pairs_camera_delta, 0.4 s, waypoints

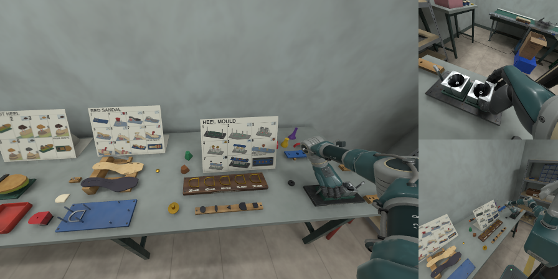R 554 219 639, 43 67 61, 9 64 -77, 46, tips 15 17 124, 21 77 125, 4 77 125, -12 71 122, -27 73 109. Base. Camera 665, 0 -75 -66

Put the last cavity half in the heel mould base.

position x=+0 y=+10 z=+9 rotation rx=+0.0 ry=-0.1 rz=+0.1 grip=-15 thumb thumb_x=+2 thumb_y=+21 thumb_z=-4 index index_x=+0 index_y=-13 index_z=-2 middle middle_x=-1 middle_y=-7 middle_z=-1 little little_x=+0 little_y=+0 little_z=+0 | base forward=+0 left=+0 turn_left=+0.0
